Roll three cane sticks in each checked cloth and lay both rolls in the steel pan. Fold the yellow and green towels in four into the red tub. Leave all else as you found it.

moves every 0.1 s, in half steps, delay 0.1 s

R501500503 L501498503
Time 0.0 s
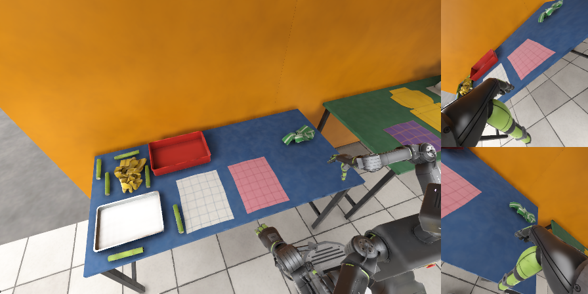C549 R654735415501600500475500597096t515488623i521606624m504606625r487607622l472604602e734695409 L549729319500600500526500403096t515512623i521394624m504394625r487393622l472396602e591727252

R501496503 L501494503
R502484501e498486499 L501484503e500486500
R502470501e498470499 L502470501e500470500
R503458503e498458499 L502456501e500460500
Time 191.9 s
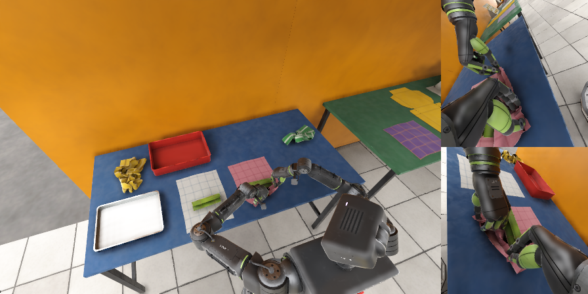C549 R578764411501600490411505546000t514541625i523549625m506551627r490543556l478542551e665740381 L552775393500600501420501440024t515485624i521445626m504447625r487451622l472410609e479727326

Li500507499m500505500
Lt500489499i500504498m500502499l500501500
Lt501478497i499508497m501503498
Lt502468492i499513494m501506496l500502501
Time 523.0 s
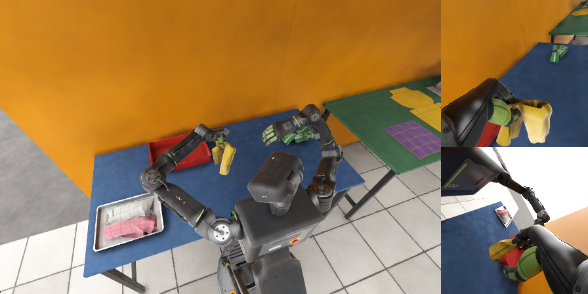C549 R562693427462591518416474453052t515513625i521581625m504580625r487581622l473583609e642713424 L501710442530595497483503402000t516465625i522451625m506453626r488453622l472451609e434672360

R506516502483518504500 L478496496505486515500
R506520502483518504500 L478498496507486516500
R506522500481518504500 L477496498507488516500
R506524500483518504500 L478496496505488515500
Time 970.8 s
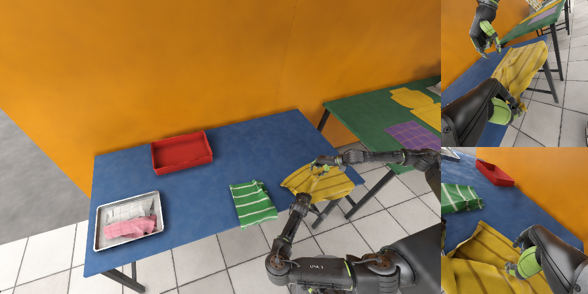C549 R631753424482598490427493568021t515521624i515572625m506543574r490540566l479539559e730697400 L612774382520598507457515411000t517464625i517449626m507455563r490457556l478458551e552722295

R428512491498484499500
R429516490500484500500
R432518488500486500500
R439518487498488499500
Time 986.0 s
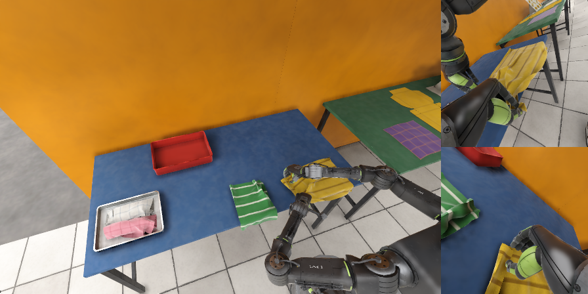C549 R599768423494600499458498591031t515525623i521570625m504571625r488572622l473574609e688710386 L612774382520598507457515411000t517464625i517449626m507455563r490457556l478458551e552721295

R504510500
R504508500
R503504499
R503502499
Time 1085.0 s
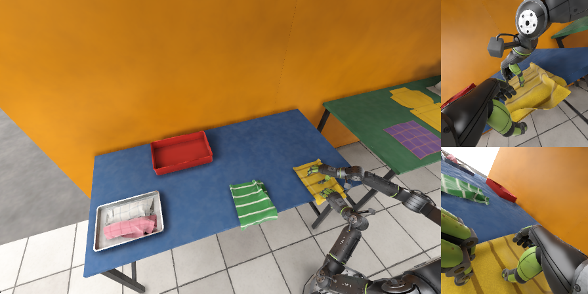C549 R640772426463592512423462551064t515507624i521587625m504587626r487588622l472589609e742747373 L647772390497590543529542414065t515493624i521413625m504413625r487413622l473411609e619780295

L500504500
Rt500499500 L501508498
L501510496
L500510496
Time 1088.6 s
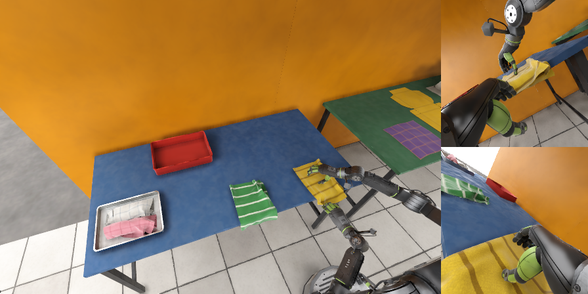C549 R640772426463592512423463551065t515507624i521587625m504587626r487588622l472589609e742747373 L651788378493582556526556421065t515493624i521413625m504413625r487413622l473411609e620785271

L504504489504500501500
L504506489
L504506491502500501500
Rt501497499 L504504489502500501500
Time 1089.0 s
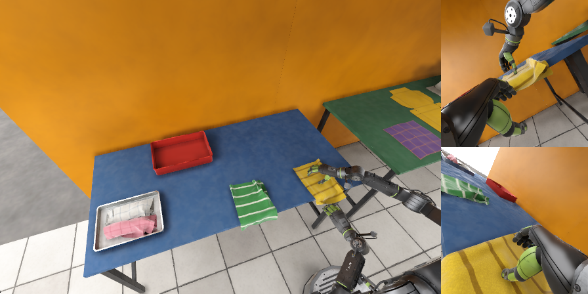C549 R640772426463592512423463551065t515507625i521587625m504587626r487588622l472589609e742746373 L652790376492581558526558423065t515493624i521413625m504413625r487413622l473411609e621785268

L502504488504500501500
L502504488
Rt500497499 L504504489502500501500
L504502489502500501500
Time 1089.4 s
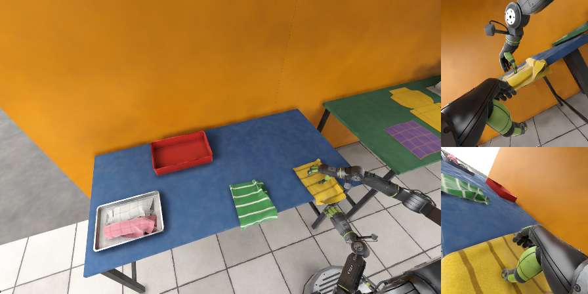C549 R640772426463592512423463551065t515507624i521587625m504587626r487588622l472589609e742747373 L653791374492580559525559424065t515493624i521413625m504413625r487413622l473411609e621785265

L504502489504500501500
L504502491
L502502494
L501500496
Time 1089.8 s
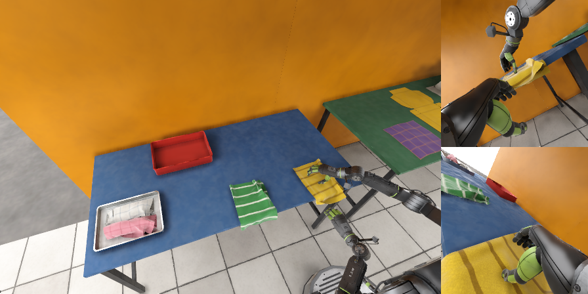C549 R640772426463592512423463551065t515507624i521587625m504587626r487588622l472589609e742747373 L653792372491579561525561425065t515493624i521413625m504413625r487413622l473411609e621785263

R501502498
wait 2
Rt500497501
hold
L500498500
L499498502
hold
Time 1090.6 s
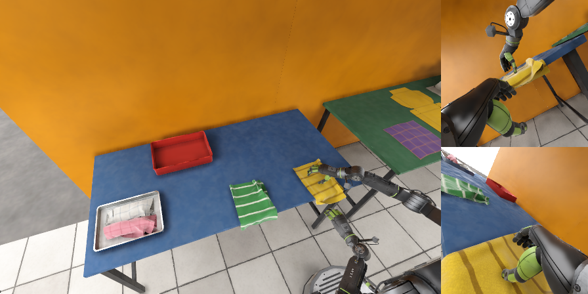C549 R639772426463592512423463551065t515507625i521587625m504587626r487588622l472589609e742747373 L653792372491579561525561425065t515493624i521413625m504413625r487413622l473411609e621785263

hold
hold
Rt500497499 L499488497
L494476498496500499500
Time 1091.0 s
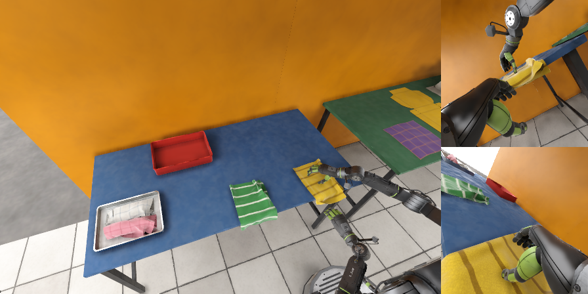C549 R639772426463592512423463551065t515507625i521587625m504587626r487588622l472589609e742747373 L653791372491579561525561425065t515493624i521413625m504413625r487413622l473411609e621785263

L491462501494500498500
L488452504492500499500
L484450507490498498500e487498544
L482452512488498498500
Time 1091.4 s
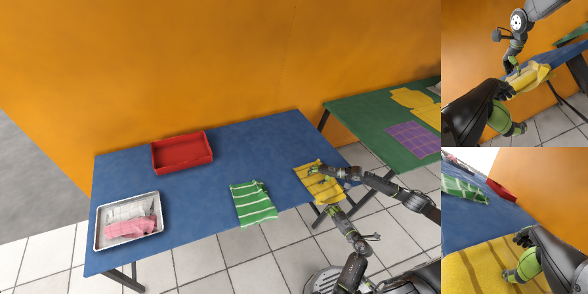C549 R639772426463592512423463551065t515507624i521587625m504587626r487588622l472589609e742747373 L651783373492582557526556422065t515493624i521413625m504413625r487413622l473411609e620785267

L479458520489500496500
L477464525491502496500
L474470533490500498500
L475478537490500498500
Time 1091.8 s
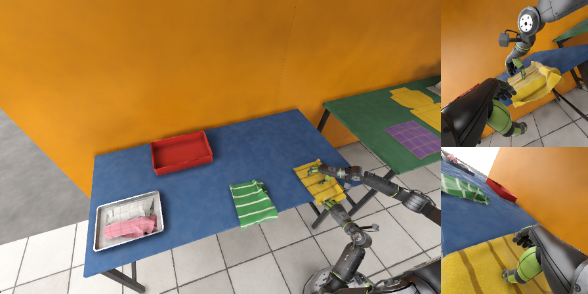C549 R639772426463592512423463551065t515506624i521587625m504587626r487588622l472589609e742747373 L645775379494587549528548417065t515493624i521413625m504413625r487413622l473411609e617783281

L480492535493500497500
L485504528494500498500
L490510520496500499500
Rt501498501 L493508512496500499500
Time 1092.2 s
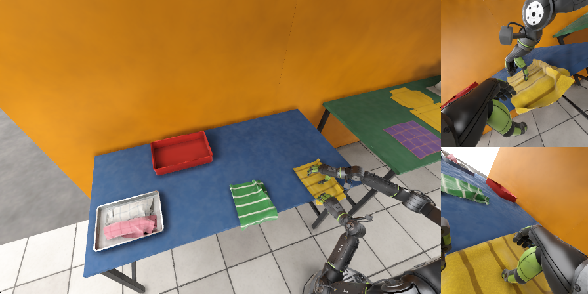C549 R639772426463592512423463551065t515506624i521587625m504587626r487588622l472589609e742747373 L642775385496590544528543414065t515493624i521413625m504413625r487413622l473411609e616781287

L498504506
L499500502
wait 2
L499500497
L499504497502500501500
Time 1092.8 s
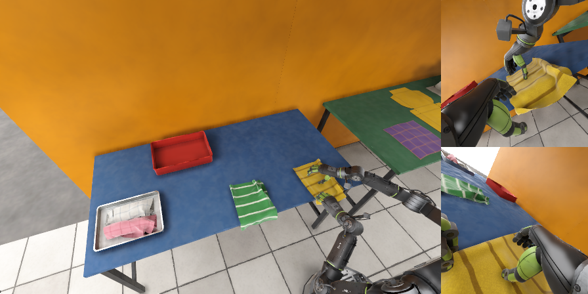C549 R640772426463592512423463551065t515507625i521587625m504587626r487588622l472589609e742747373 L641776386497590543529542414065t515493624i521413625m504413625r487413622l473411609e615781288

Rt501498499 L501508496
L502510494
L501510496502500501500
L501510496
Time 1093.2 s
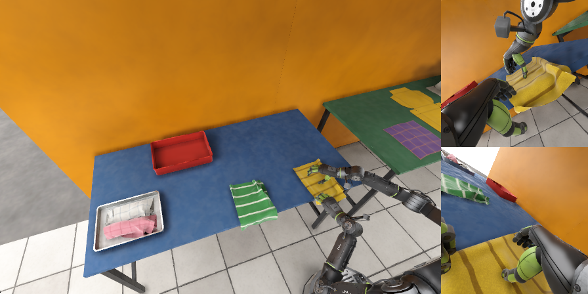C549 R640772426463592512423463551065t515507624i521587625m504587626r487588622l472589609e742747373 L641778386496590544528543414065t515493624i521413625m504413625r487413622l473411609e615782286

Rt500498500 L501510496502500501500
L501510496502500501500
L501510496502500501500
L501508496504500501500
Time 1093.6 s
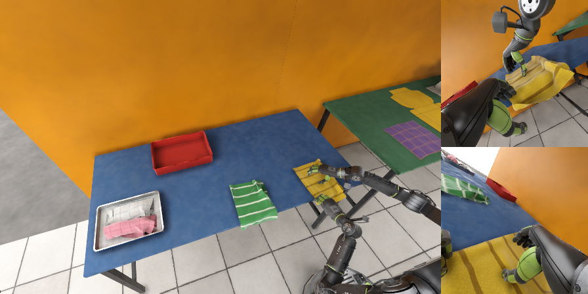C549 R639772426463592512423463551065t515507624i521587625m504587626r487588622l472589609e742747373 L641780385496589545528544415065t515493624i521413625m504413625r487413622l473411609e616782283

L501508496504500501500e494500489
L501510496504500501500
L501510496504500501500
L501510496504500501500
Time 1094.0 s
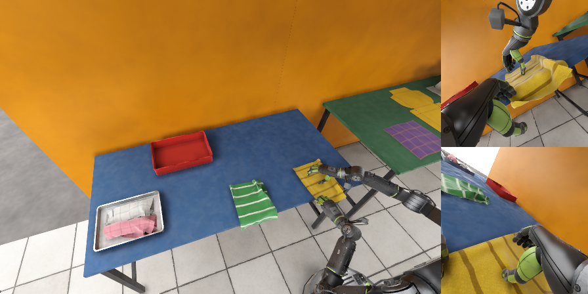C549 R639772426463592512423463551065t515507624i521587625m504587626r487588622l472589609e742747373 L641782385495588547528547416065t515493624i521413625m504413625r487413622l473411609e615783281

L501510496504500501500
L501510496504500500500
L501508496
Rt500498501 L501508496504500501500
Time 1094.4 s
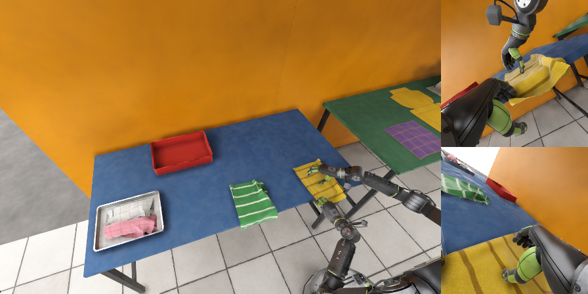C549 R639772426463592512423463551065t515507624i521587625m504587626r487588622l472589609e742747373 L642785384494586550527550418065t515493624i521413625m504413625r487413622l473411609e616783277

L501510496504500501500
L502510494504500501500
L502510494
L501510496504500501500
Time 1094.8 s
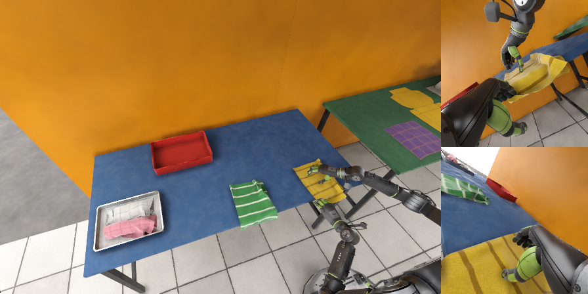C549 R639772426463592512423463551065t515507625i521587625m504587626r487588622l472589609e742747373 L642788384494585552527552419066t515493624i521413625m504413625r487413622l473411609e616784275

L501510496
Rt501497499 L502508494504500501500
L502508494
L502510494502500501500
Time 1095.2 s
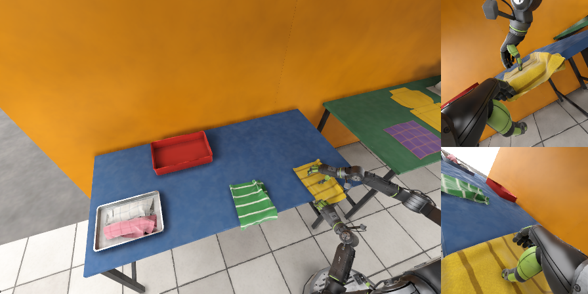C549 R639772426463592512423463551065t515507625i521587625m504587626r487588622l472589609e742747373 L642790383493584554526554420066t515493624i521413625m504413625r487413622l473411609e617784273

Rt500497500 L502510494502500501500
L502510494504500501500
L502508494m500501500
L503508493502500501500
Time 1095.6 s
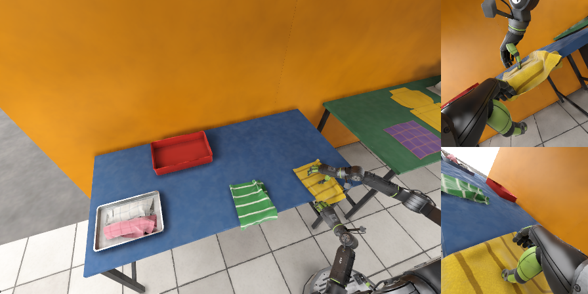C549 R639772426463592512423463551065t515507624i521587625m504587626r487588622l472589609e742747373 L642792382492583556526556421066t515493624i521413625m504412625r487413622l473411609e618784270

L503508493504500501500
Rt500498500 L503508493
L503508493503500499500
L503508493
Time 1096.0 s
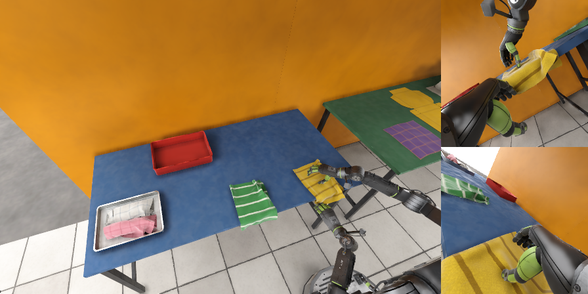C549 R639772426463592512423463551065t515507624i521587625m504587626r487588622l472589609e742747373 L643794381492582557526557422065t515493624i521413625m504413625r487413622l473411609e619785267

L503508493502500501500
L503506493504500501500
L503506493
L504506491502500501500e501500492
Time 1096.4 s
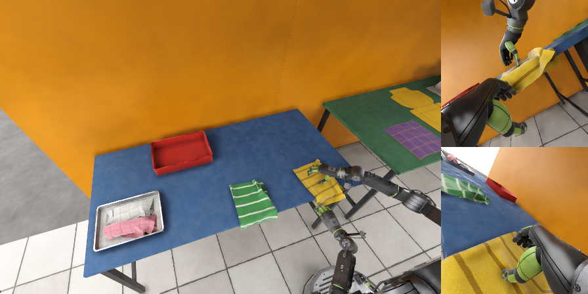C549 R639772426463592512423463551065t515507624i521587625m504587626r487588622l472589609e742747373 L643797379492580559525559423065t515493624i521413625m504413625r487413622l473411609e620785264

L504506491502500501500e501500492
L504508491502500501500e502500488
L504508491502500501500e504500489
L504506491504500501500e504500489
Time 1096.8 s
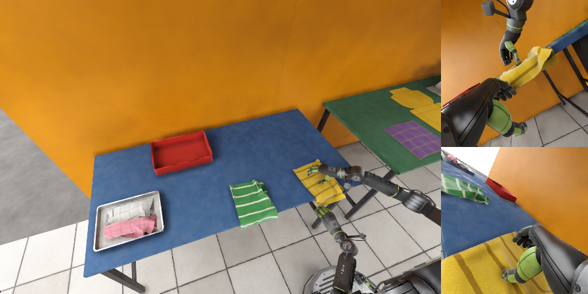C549 R639772426463592512423463551065t515507624i521587625m504587626r487588622l472589609e742747373 L644798378491580560525560424065t515493624i521413625m504413625r487413622l473411609e620785262

L504506491
L504506491502500501500
L503504493
Rt499498500 L502502494
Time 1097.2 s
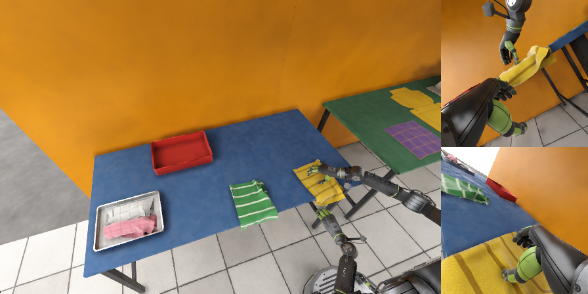C549 R639772426463592512423463551065t515507624i521587625m504587626r487588622l472589609e742747373 L644800376491578561525561425065t515493624i521413625m504413625r487413622l473411609e621785260

hold
L501500496
L501498498502500501500
hold
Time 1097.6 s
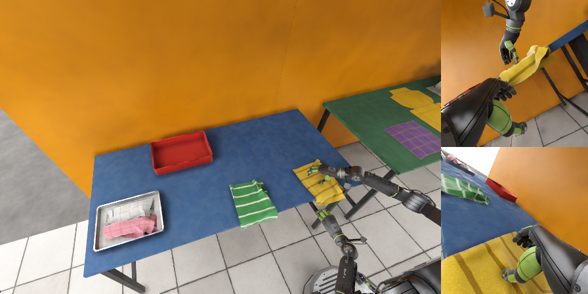C549 R639772426463592512423463551065t515507624i521587625m504587626r487588622l472589609e742747373 L645800375491578561525562425065t515493624i521413625m504413625r487413622l473411609e622785259

hold
R503484499 L493496497504500500500
R503466499 L486492497508500501500
R501456498t500500499 L484490496510500502500
